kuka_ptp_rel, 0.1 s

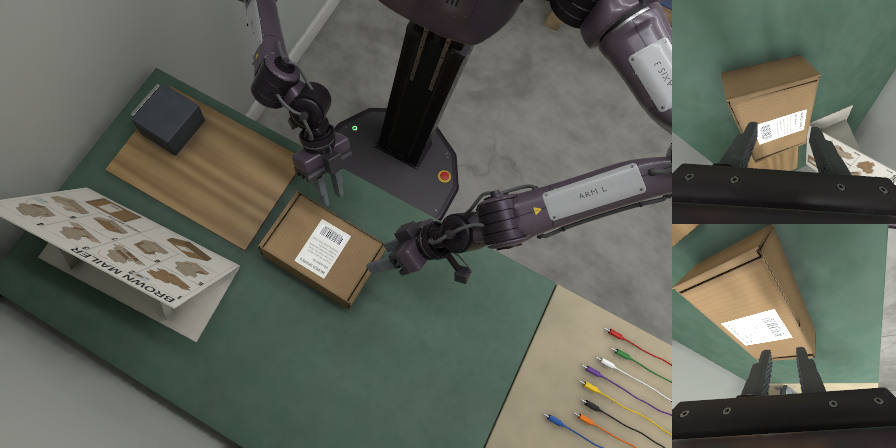R joints 13 28 -36 113 -59 -49 37, 432 -7 964, 36 45 -82, -91 36 -20, 28. L joints 90 58 -123 108 -23 -1 29, 494 149 966, 31 -50 -81, 90 -12 42, 60. Torso joints 859. Base. Camera 773 167 1974, -27 -13 -95, -51 86 3

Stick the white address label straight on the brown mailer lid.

R: PTP_REL {A1 0.00, A2 0.31, A3 0.49, A4 0.70, A5 -1.12, A6 0.12, A7 1.02}
R: GRIP(49.6)
L: PTP_REL {A1 0.18, A2 0.95, A3 0.38, A4 0.61, A5 -0.65, A6 0.15, A7 -0.30}
L: GRIP(72.7)
